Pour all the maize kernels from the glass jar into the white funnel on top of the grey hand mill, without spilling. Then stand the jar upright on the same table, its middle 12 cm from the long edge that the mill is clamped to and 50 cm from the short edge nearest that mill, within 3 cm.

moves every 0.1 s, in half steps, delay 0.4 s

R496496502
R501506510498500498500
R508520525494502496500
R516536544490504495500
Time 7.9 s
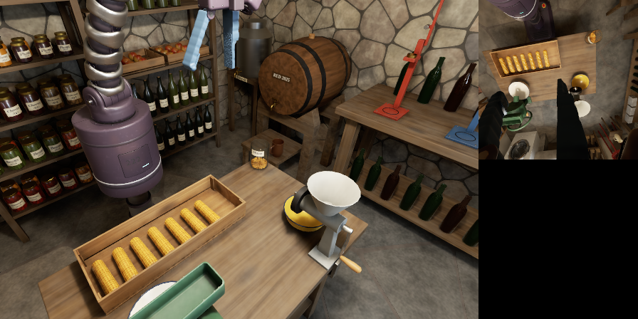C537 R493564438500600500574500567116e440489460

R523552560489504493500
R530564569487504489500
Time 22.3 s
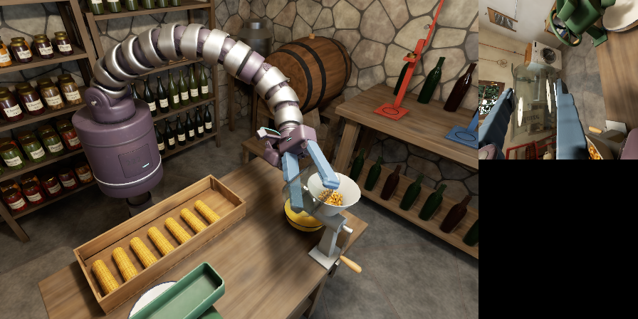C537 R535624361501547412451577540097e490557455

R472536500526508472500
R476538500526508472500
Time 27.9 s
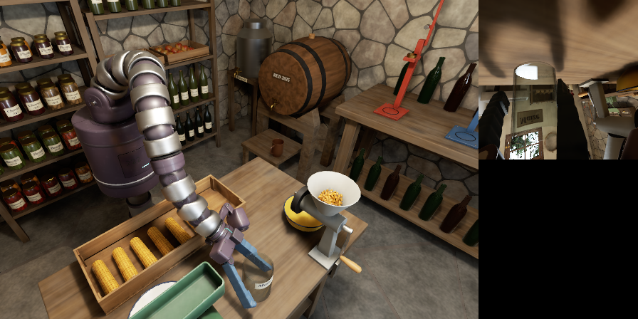C537 R523697364573564476532499595115e446595405

R468432519e440434475
R468416525e430424474
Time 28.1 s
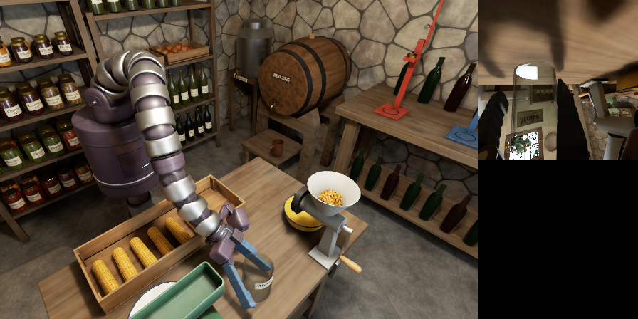C537 R523697364573564476532499595115e446595405

R464408525e424420476
R466404523e429424480
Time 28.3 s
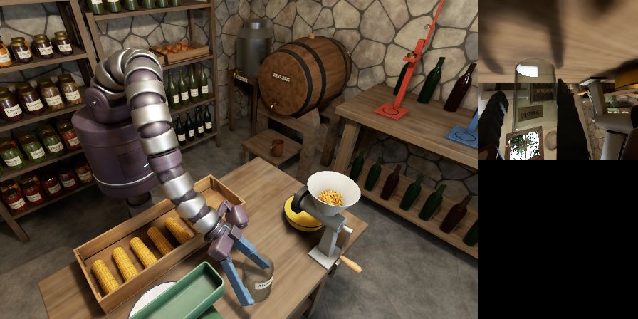C537 R521694365573564476532500595115e444593405

R466404523e435422485
R470408522
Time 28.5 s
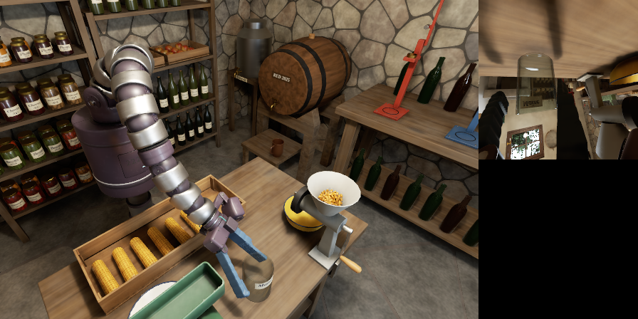C537 R518686367573564475533500595115e437586403

R472420518
R478436518
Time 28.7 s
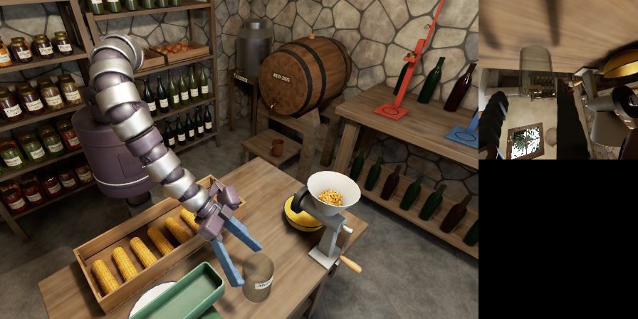C537 R514677370573564475533500595115e428579402

R480458518
R489472515
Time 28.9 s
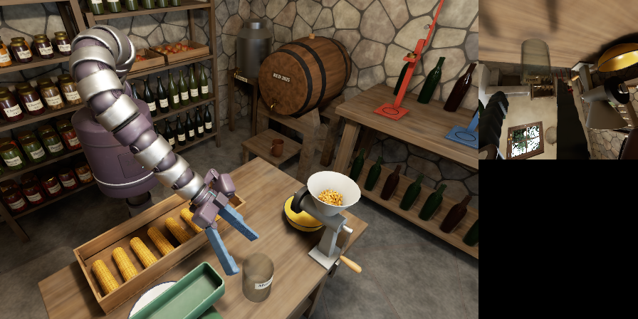C537 R511667372573564475532500595115e420571401

R497482508
Re506492499
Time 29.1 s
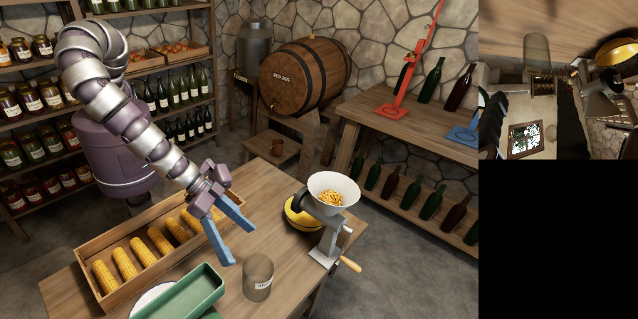C537 R509659373573564475533500594115e414565401

hold
hold
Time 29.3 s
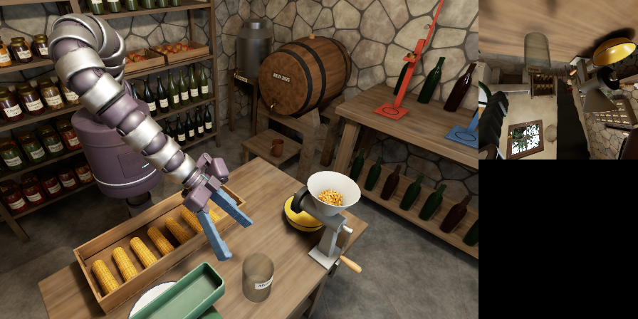C537 R507655374573564476532500595115e413559401

hold
hold
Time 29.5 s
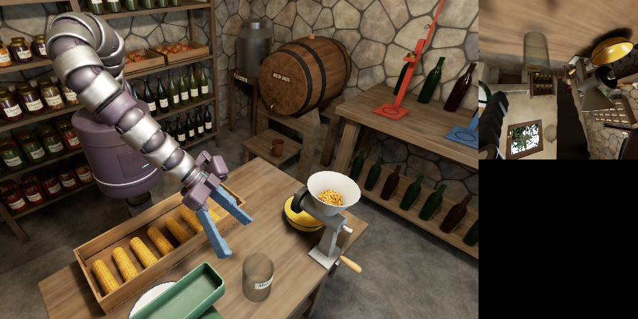C537 R507654375573564476532499595115e412558401

hold
hold
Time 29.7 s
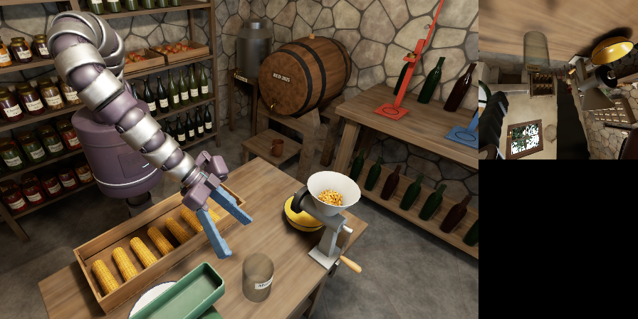C537 R507654375573564476532499595115e414557401

hold
hold
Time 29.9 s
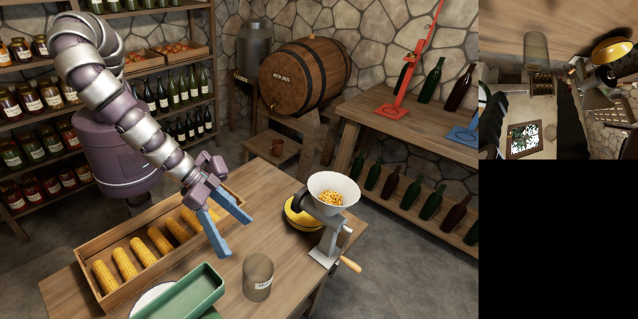C537 R507654375573564476532499595115e414557401

hold
hold
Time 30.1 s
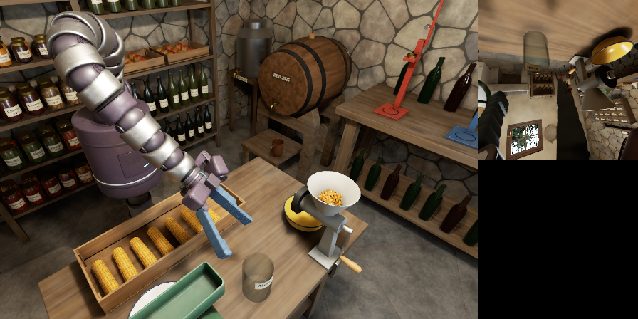C537 R507654375573564476532499595115e413557401

hold
hold
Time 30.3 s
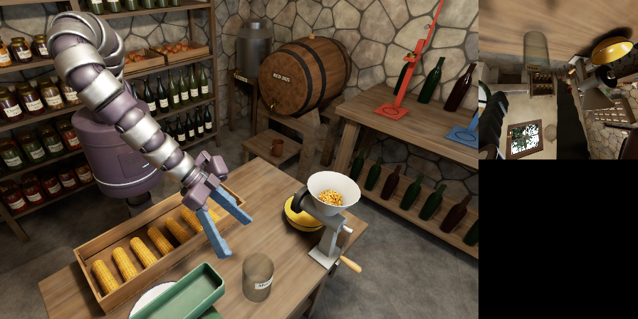C537 R507654375573564476532499595115e413557401

hold
hold
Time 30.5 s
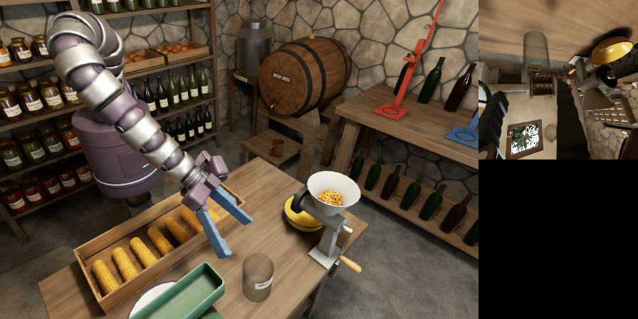C537 R507654375573564476532499595115e413557401

hold
hold
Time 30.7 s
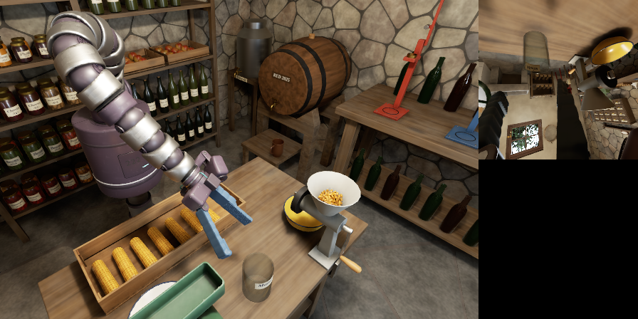C537 R507654375573564476532499595115e413557401

hold
hold
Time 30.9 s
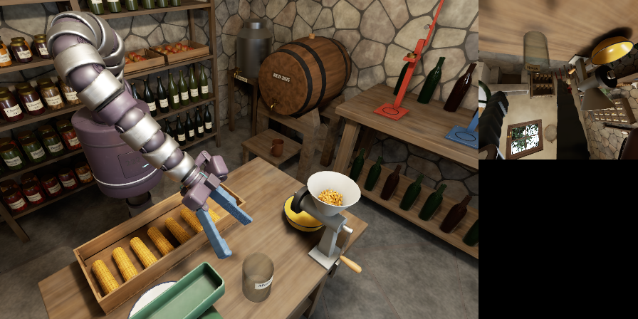C537 R507654375573564476532499595115e413557401

hold
hold
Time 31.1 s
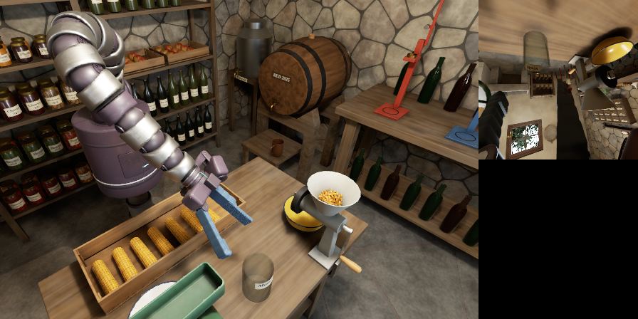C537 R507654375573564476532499595115e413557401

done
